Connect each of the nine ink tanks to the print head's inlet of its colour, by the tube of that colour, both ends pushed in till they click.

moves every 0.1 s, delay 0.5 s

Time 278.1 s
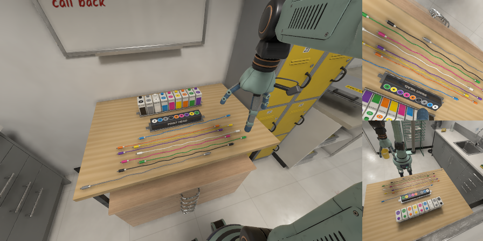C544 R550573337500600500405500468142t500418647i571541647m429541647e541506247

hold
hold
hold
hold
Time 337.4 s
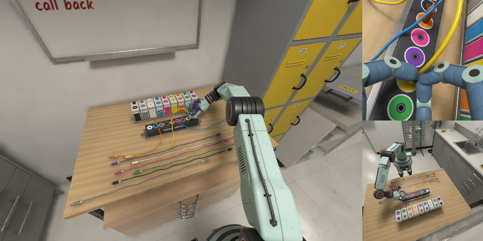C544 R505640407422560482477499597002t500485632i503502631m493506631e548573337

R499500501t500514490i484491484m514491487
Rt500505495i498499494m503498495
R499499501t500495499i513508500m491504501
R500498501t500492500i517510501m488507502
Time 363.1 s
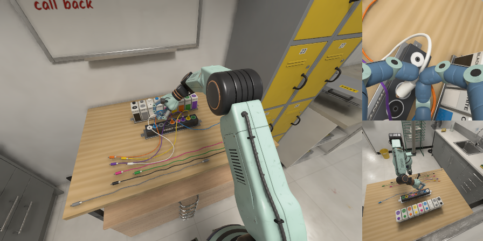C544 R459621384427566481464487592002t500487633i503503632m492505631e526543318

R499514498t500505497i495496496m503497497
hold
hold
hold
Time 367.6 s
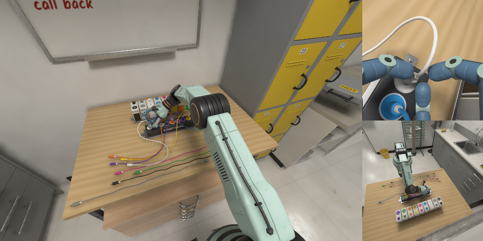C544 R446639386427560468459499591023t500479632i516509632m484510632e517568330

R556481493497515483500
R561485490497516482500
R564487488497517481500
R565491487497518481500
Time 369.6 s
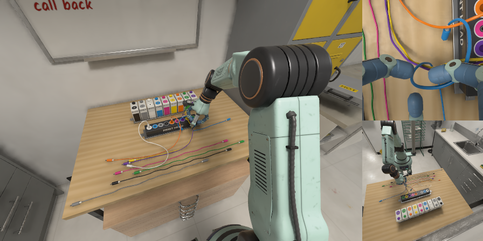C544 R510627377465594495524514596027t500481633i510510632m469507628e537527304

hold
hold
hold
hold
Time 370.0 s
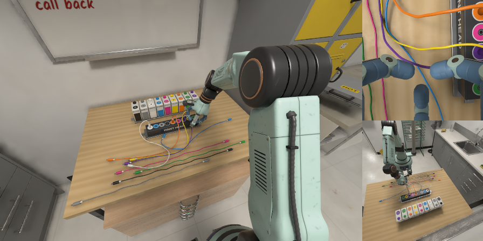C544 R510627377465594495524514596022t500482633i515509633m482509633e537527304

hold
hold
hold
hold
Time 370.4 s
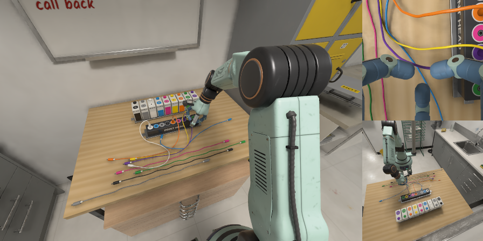C544 R510627377465594495524514596021t500482633i516509633m483509633e537527304

hold
hold
hold
hold
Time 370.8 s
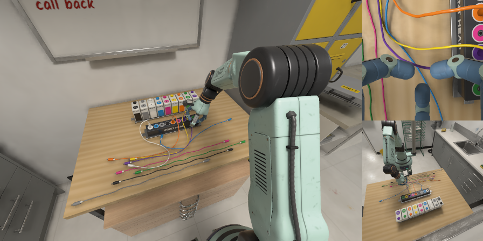C544 R510627377465594495524514596021t500482633i516509633m484509633e537527304

hold
hold
hold
R493498498501497499500t500496500i504502500m497502500
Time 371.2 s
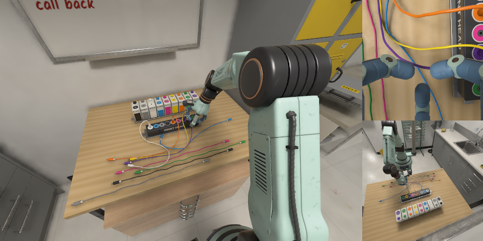C544 R510627377465594495524514596021t500482633i516509633m484509633e537527304

R484495495502493497500
R470493492504488494500
R458494491506483493500
R446499492507478491500
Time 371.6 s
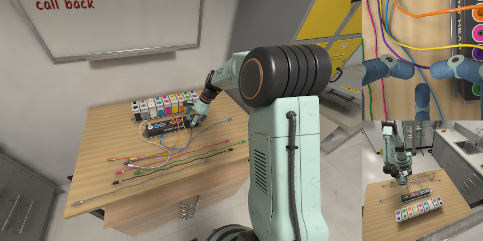C544 R510627377465594495524514596021t500482633i516509633m484509633e537527304

R441506494507476490500
R444517498506477490500
R452527501505480490500
R464532503504484491500
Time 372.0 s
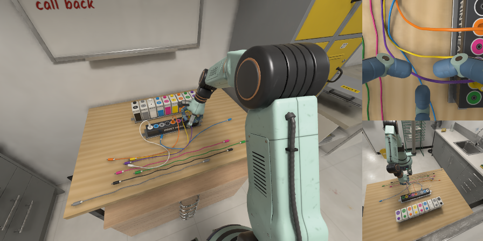C544 R503626375470595495514510598028t500478633i519511633m481511633e534526302

R476531503503489493500
R487523502501494496500
R495514502
R499506501501499500500
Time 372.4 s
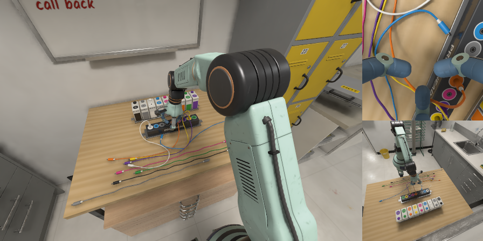C544 R479628373486599497481500598029t500478633i519511633m481511633e521529303

hold
hold
hold
R499504497500501500500
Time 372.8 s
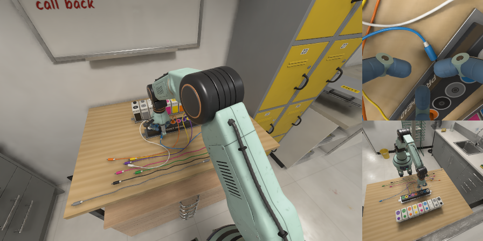C544 R468641374498600499464500593029t500478633i520511633m481511633e510539308

R497509492500502499500
R496514488500502498500
R496518487500502498500
R497522491
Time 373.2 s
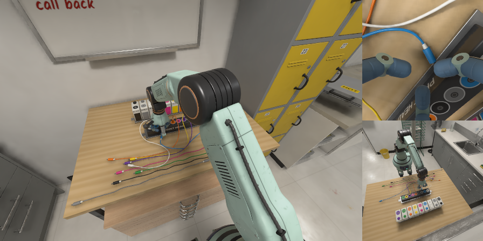C544 R468643374498600500463499593029t500478633i520511633m481511633e509539308

R499523495
R500520498
R500515499t500506500i494497500m505497500
R500510500i491495500m509495500
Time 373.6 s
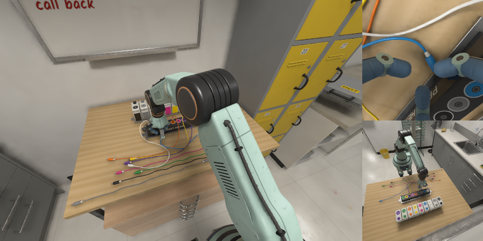C544 R466646371499600500465500594029t500478633i520511633m481511633e508540308

R500508500i495497500m505497500
R500506501t500504500i495497499m505497499
R500504501500501500500t500503500
Rt500499500i498499499m502499499
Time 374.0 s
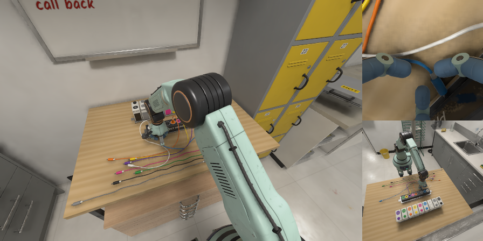C544 R466656368500600500466500594029t500478633i520511633m481511633e506543309

R499503501500500500500t500501499i496498497m504498497
Rt500500501i498499499m501499499
Rt500502500i496498498m503498498
Rt500504499i495496497m505497498
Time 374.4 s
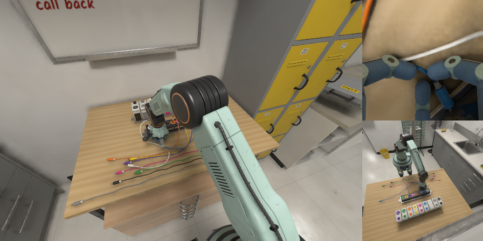C544 R466659368500600500466500594015t500484632i513507633m487507633e505545310

Rt500504498i495496496m505497497
R500502501t500505499i495496497m504498498
hold
hold
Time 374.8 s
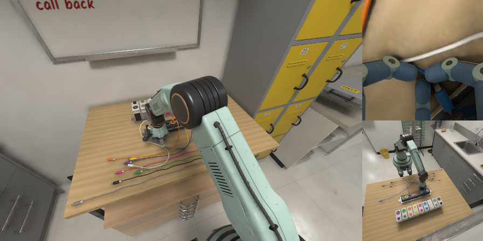C544 R466660368500600500466500594009t500485631i509506631m490506631e505545311

Ri495496496m505497497
Rt500505498
R501502500
R503502497
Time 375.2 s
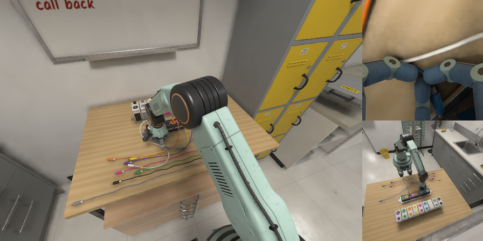C544 R466660368500600500466500594006t500485631i508505631m492504630e505545311

R506502495
R508501493t500503499m505497497
R509501492
R508501492t500503499i494496496
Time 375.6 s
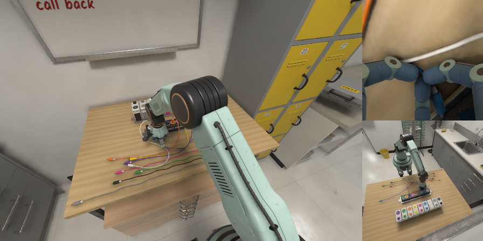C544 R466660368500600500466500594005t500486631i507505631m492504631e505545311

R508501493m505498497
R507501494t500502499
R505501496i494496496
R503501498
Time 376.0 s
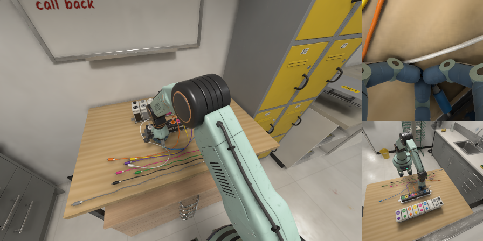C544 R468660366500600500466500594003t500488630i507505631m493504631e506543310

hold
Rm505498498
Rt500502499
hold
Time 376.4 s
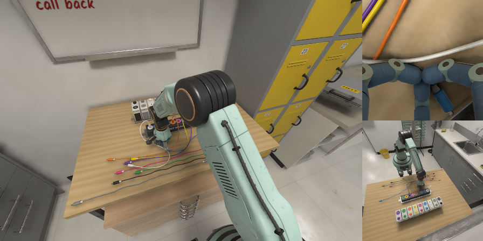C544 R471660363500600500466500594000t500490630i507504631m494502630e508540308

Rt500503499i494497496
R500500500
hold
Ri493496496
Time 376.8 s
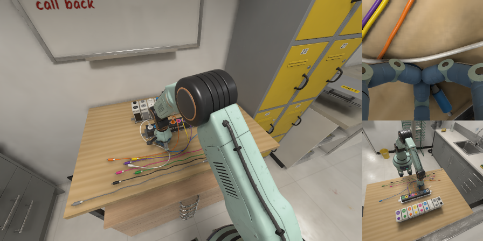C544 R472660363500600500466500594000t500490630i507504631m494502630e508540308

Rm505498497
R500500500
Rt500503498i493496495
hold
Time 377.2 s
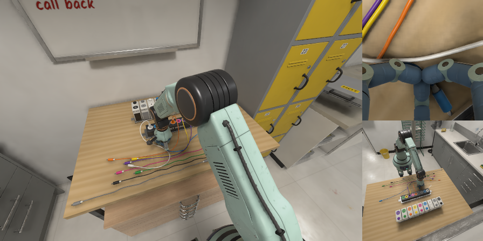C544 R472660363500600500466500594000t500490630i507504632m494502630e508540308

hold
hold
Rt500502499i495497496m504499498
Rt500496501i502502499m497503500
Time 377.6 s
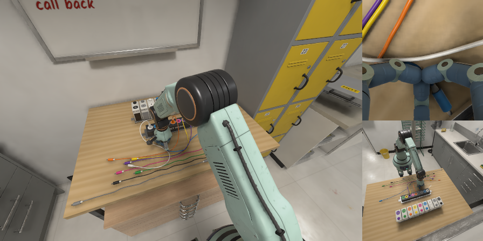C544 R472660363500600500466500594000t500490631i506503632m494502631e508540308

Rt500489501i510506500m489508501
Rt500487502i513508501m486509502
Rt500488502m489507502
Rt500491502
Rt500493502
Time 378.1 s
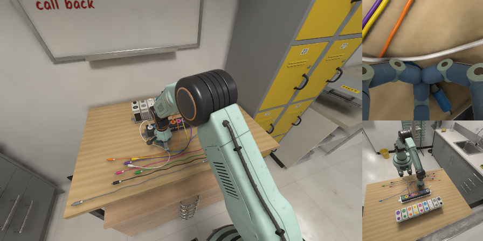C544 R472660363500600500466500594000t500490631i506503632m494502631e508540308

hold
hold
Rt500497502
Rt500498502
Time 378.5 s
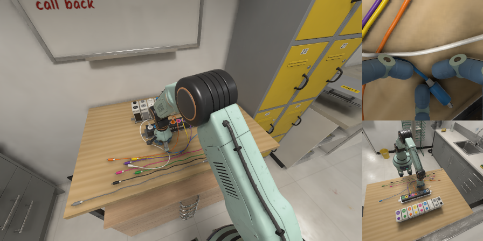C544 R472660363500600500466500594026t500479631i518510632m482510632e508540308

hold
Rt500499503
R500500500
R500497500
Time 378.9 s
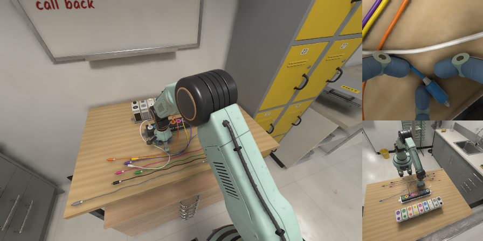C544 R472660363500600500466500594031t500475632i520511633m480511633e508540308

R501493500t500499502
R501485504t500501500
R502479509t500502498
R504476518t500502498
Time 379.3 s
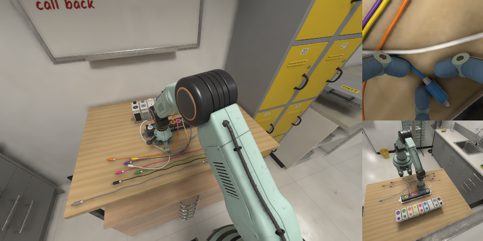C544 R472659363500600500466500594030t500476632i520511633m480511633e508540308

R505476525
R504480523
R503486516
R501493508
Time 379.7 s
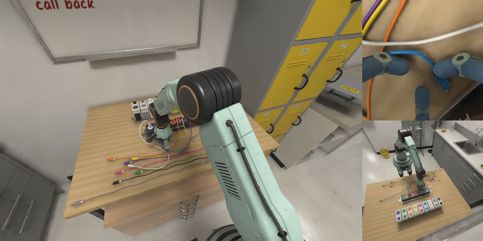C544 R472654364500600500466500594031t500475634i520511633m480511633e509538307

R500498502
hold
hold
R497504497500499500500
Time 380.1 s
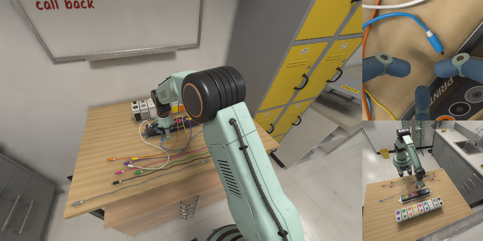C544 R474645373500600500466500594030t500477633i520511633m480511633e511538308

R493509493500497500500
R489515489500495500500
R488519487500494500500
R489521488500495500500
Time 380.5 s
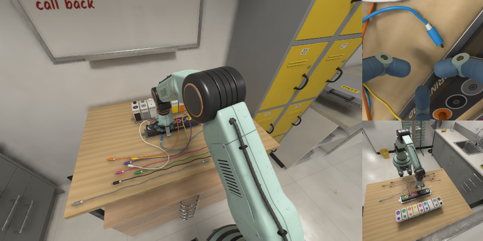C544 R474644375500600500466500594030t500477633i520511633m480511633e512539309

R491520491500496501500
R495516495
R499513498500499500500t500506500i495497500m505497500
R500510500t500502499i499499499m501499499
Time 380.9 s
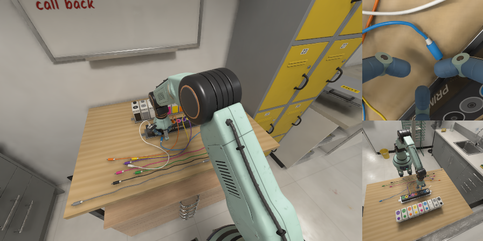C544 R471649371500600500461500592030t500477633i520511633m480511633e510539308

R500507501t500503499i496498498m504498498
R500505500t500504500i496498500m504498500
R500504500t500503501
R500503500t500503501i497498501m503498501
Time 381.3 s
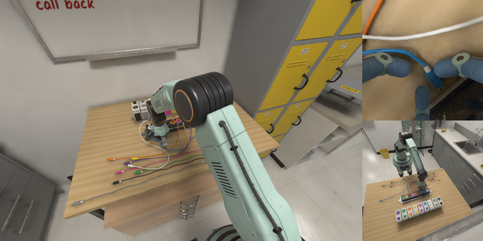C544 R468657368500600500457500590029t500477633i519511633m480511633e507542309

Rt500504500i496498500m504498500
Rt500504500i501500500m504498500
Rt500504500i501501500m500501500
R500502499t500504500m499501500
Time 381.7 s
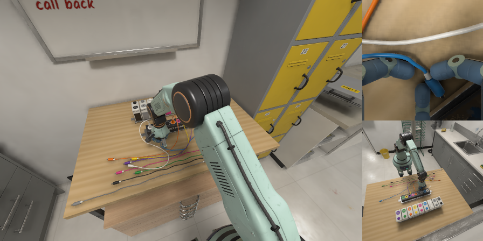C544 R468660368500600500456500590019t500482632i515509632m485509632e506544310

Rt500504500
Rt500504500
Rt500504500
Rt500504500
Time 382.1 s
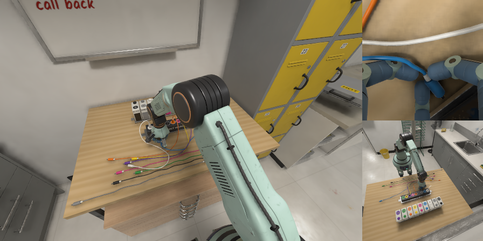C544 R467660368500600500456500590013t500487633i514507633m488507633e506544311

Rt500504500
Rt500504500
Rt500504500
Rt500505500
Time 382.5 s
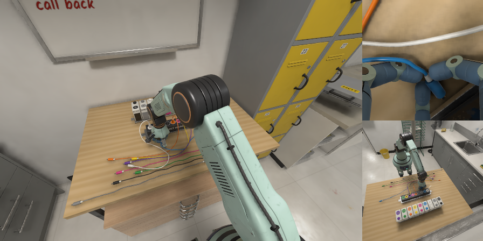C544 R467660368500600500456500590011t500491632i514508632m487508632e506544311

Rt500501499i497498499m503498499
Rt500503497i494496497m506497497
Rt500504496i492494495m508495495
hold
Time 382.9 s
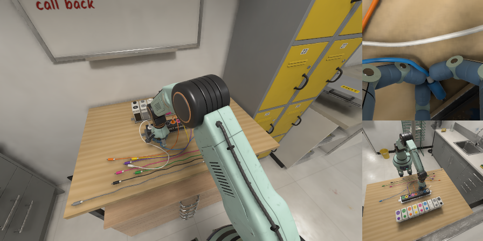C544 R467660368500600500456500590008t500496632i514509632m487508632e506544311

Rm505497497
hold
hold
R501492498m505498497
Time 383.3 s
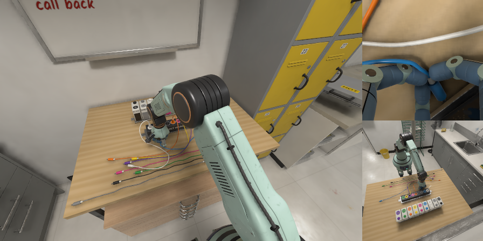C544 R467660368500600500456500590005t500498632i513508632m489506631e506544310

R502482495
R504468489t500503499i495497498m503499499
R505458481
R506454470t500503498i495496497m503499498
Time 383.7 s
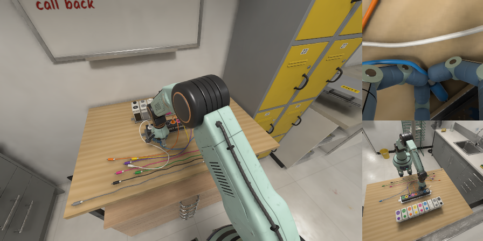C544 R467660368500600500456500590003t500498631i513508631m490505631e506544311

R505454461t500504497i493495496m505498497
R500458455499502501500t500505497
R495464452497505503500m506497496
R491468455494510507500i493495495
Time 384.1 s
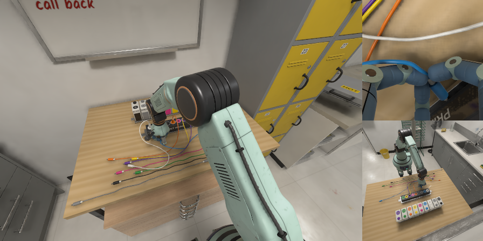C544 R469650364500600500456500590003t500498632i513508632m490505631e508539306

R489472464492516511500t500505496
R488478483490522514500
R487484503488526515500
R488491522488528515500
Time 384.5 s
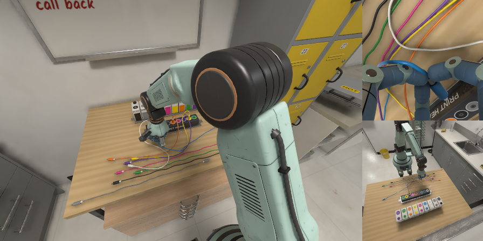C544 R469631347498600500458499591003t500498632i512508632m490505631e515523291

R490497535489529515500
R491500543489529515500
R491501545489529516500
R491501545489528516500
